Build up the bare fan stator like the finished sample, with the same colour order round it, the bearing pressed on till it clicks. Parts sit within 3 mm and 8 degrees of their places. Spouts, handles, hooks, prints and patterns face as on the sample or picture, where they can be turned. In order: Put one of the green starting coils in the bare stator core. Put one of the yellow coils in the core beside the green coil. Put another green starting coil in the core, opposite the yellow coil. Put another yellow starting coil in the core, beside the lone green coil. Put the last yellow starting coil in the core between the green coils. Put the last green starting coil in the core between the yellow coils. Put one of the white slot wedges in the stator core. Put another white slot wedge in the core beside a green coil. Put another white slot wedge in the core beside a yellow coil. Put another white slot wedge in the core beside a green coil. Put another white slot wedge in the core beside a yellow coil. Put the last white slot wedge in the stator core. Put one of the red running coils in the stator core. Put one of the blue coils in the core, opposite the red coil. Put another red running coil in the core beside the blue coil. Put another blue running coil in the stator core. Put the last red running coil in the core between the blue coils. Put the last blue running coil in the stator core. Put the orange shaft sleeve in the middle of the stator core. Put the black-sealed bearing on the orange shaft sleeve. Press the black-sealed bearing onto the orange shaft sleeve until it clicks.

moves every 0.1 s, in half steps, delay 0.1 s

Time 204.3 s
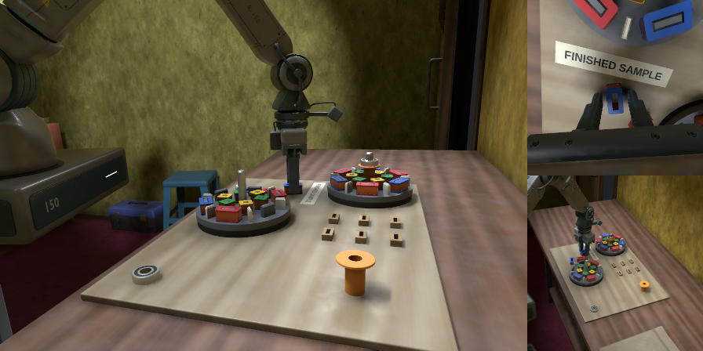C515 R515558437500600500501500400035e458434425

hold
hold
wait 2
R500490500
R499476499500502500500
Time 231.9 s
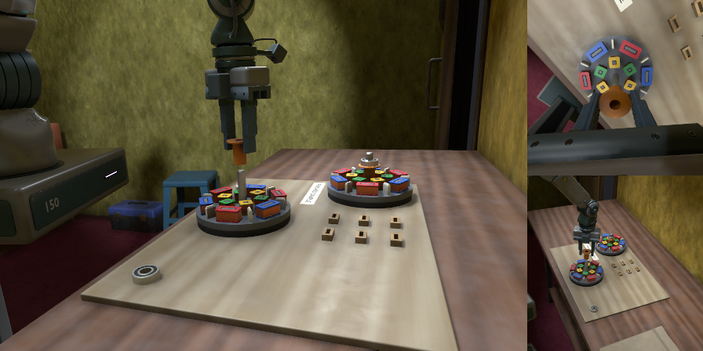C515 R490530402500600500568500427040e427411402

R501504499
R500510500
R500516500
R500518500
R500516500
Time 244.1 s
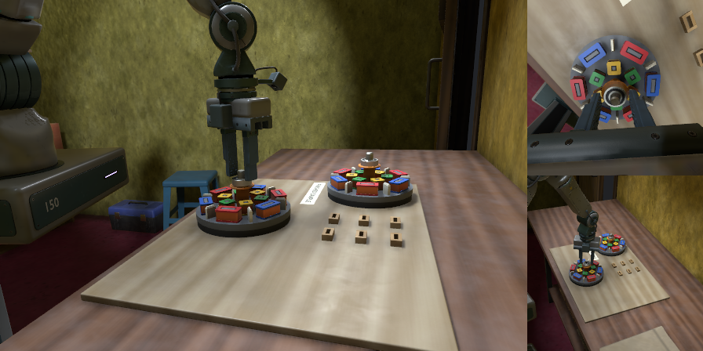C515 R491541402500600500569500428038e434415400

hold
hold
R500500500500500500479
hold
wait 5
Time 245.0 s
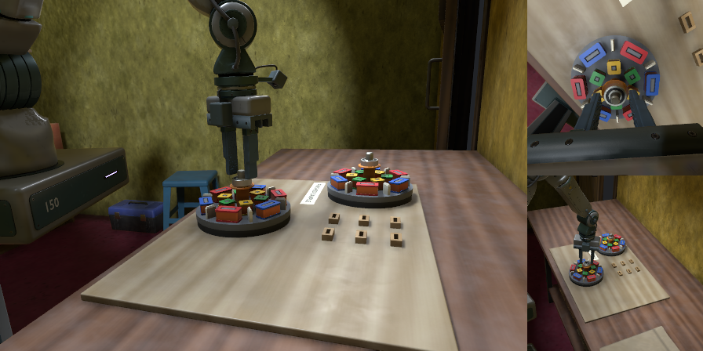C515 R491541402500600500569500428017e434415400

hold
hold
R500506500
R500512500
R500518500
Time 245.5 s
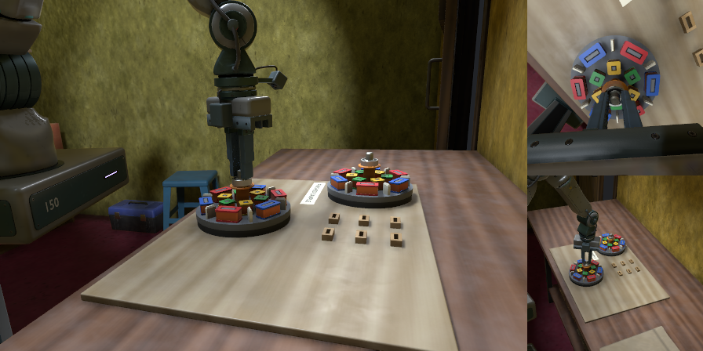C515 R491541402500600500569500428017e435415400

R500522500
R500528500
R500532500
R500534500
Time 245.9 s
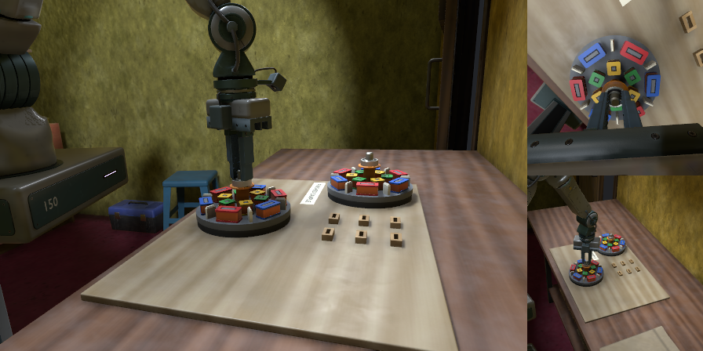C515 R491542402501600500569499428017e436415400

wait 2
R500526500
R500516500
R500498500
R500474500500500500540
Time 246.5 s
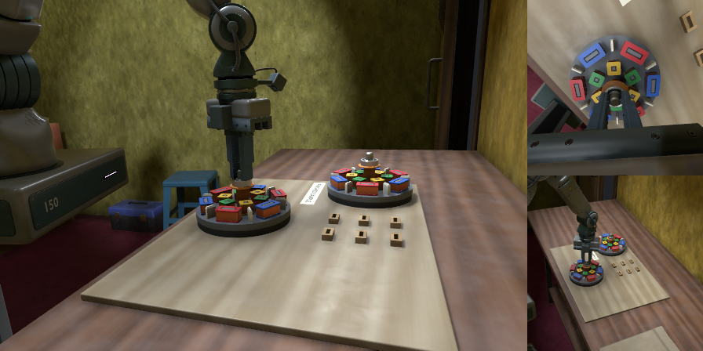C515 R491542402500600500569500428017e435415400

R499444499500500500540
R493422495500500500540
R486418488500500500534
R480420481
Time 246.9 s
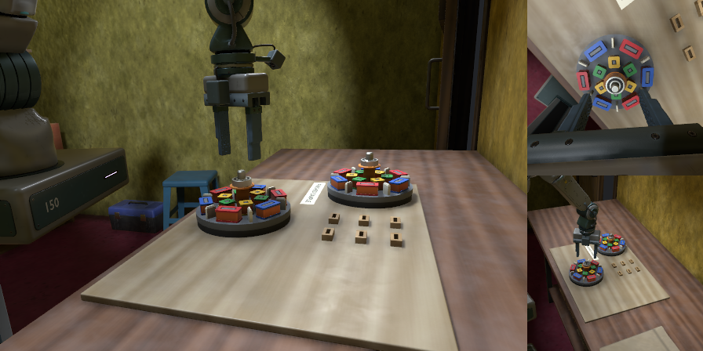C515 R489528401500600500569499428090e425410402

R474430475
R473442473
R478460479501500501500
R485476486
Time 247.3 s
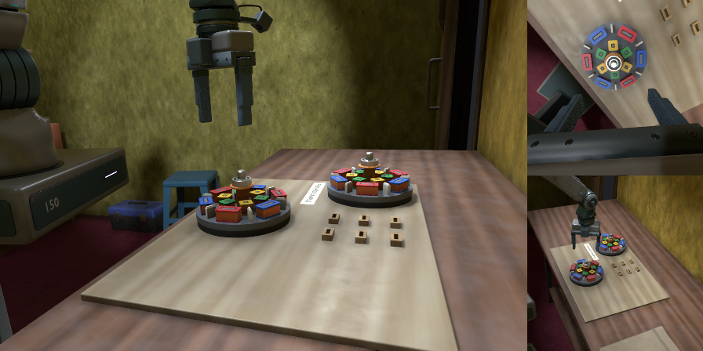C515 R484516396500600500569500428090e414405404

R493490493
hold
R500500500
hold
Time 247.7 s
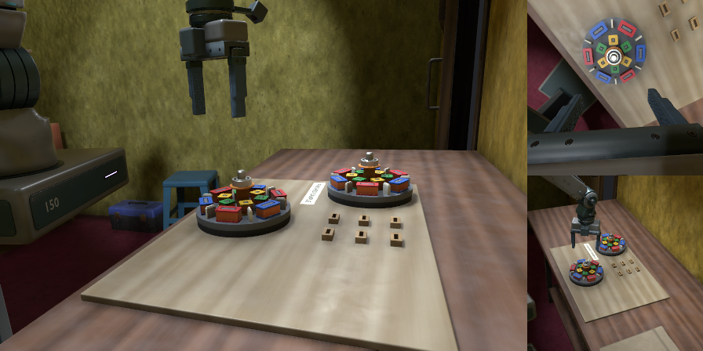C515 R483514395500600500569500428090e412405404

hold
hold
hold
hold
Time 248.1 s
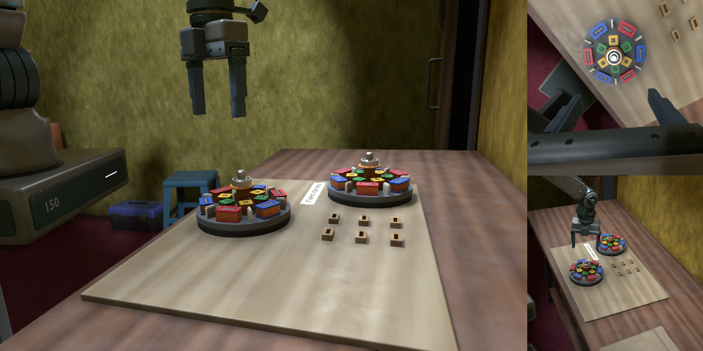C515 R483514395500600500569500428090e412405404

hold
hold
hold
hold
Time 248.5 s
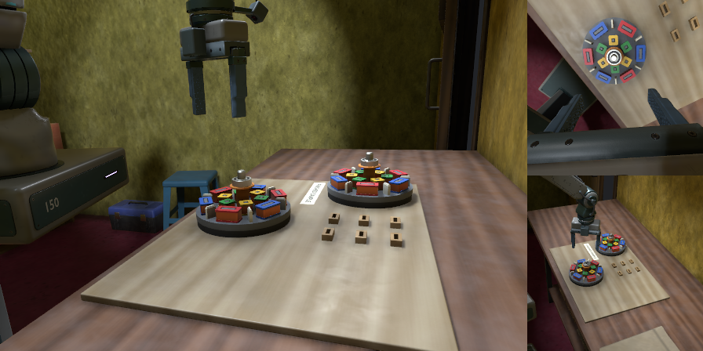C515 R483514395500600500569500428090e412405404

done
